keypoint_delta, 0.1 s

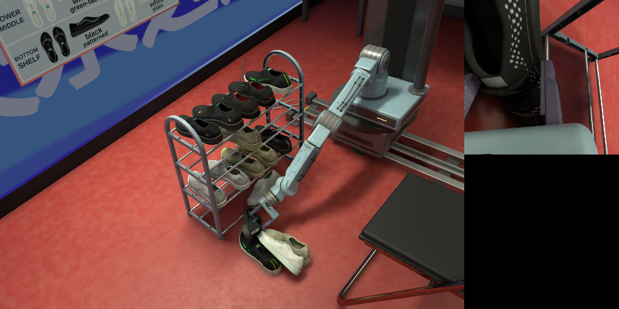R -61 1473 1220, -82 39 -43, -55 -75 37, 72. Base. Camera 1593, -7 67 74, 99 10 0

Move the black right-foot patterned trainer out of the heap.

R494506495496493502506507495
